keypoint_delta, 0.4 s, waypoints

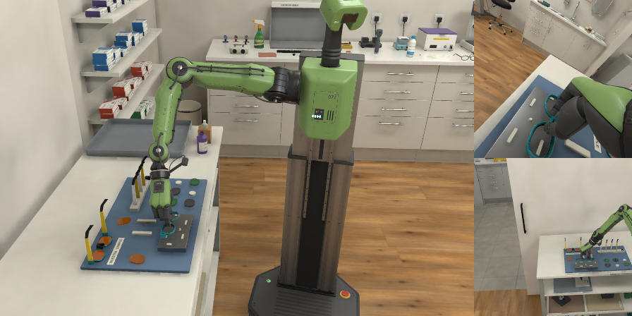R -215 842 1161, 11 99 -1, -3 0 -100, 6, tips 15 32 124, 15 62 125, 6 44 65, -10 42 58. Base. Camera 915, 0 46 89, 100 -1 0

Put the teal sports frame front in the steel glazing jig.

R517508504507500494507500505t501507498i501494498m500500501r500500500 B499500501
